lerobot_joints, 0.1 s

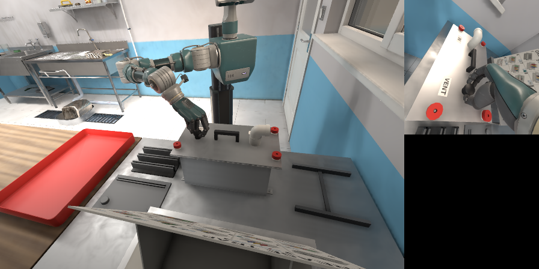R joints 99 89 -94 117 104 -58 -21, 446 -294 191, 3 1 -100, 71 70 3, 27, tips 16 23 124, 25 66 125, 6 65 124, -10 43 56, -22 42 51. Torso joints 654. Base. Camera 1012 -396 587, -80 17 -58, 26 96 -9
{"j1.pos": 99.1, "j2.pos": 89.3, "j3.pos": -93.6, "j4.pos": 116.6, "j5.pos": 104.3, "j6.pos": -58.1, "j7.pos": -20.5, "grip.pos": 29, "thumb_x.pos": 15.9, "thumb_y.pos": 23.2, "thumb_z.pos": 123.9, "index_x.pos": 24.5, "index_y.pos": 65.8, "index_z.pos": 125.2, "middle_x.pos": 5.6, "middle_y.pos": 65.4, "middle_z.pos": 124.1, "ring_x.pos": -10.0, "ring_y.pos": 43.0, "ring_z.pos": 56.0, "little_x.pos": -22.1, "little_y.pos": 41.9, "little_z.pos": 51.3, "t1.pos": 653.7, "forward.pos": 0.0, "left.pos": 0.0, "turn_left.pos": 0.0}

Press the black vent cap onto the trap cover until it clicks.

{"j1.pos": 99.6, "j2.pos": 89.1, "j3.pos": -92.8, "j4.pos": 116.5, "j5.pos": 104.6, "j6.pos": -59.1, "j7.pos": -19.9, "grip.pos": 32, "thumb_x.pos": 15.9, "thumb_y.pos": 20.7, "thumb_z.pos": 123.9, "index_x.pos": 24.5, "index_y.pos": 70.3, "index_z.pos": 125.2, "middle_x.pos": 5.6, "middle_y.pos": 69.4, "middle_z.pos": 124.1, "ring_x.pos": -10.1, "ring_y.pos": 43.1, "ring_z.pos": 55.8, "little_x.pos": -21.0, "little_y.pos": 41.1, "little_z.pos": 51.2, "t1.pos": 653.9, "forward.pos": 0.0, "left.pos": -0.1, "turn_left.pos": 0.0}
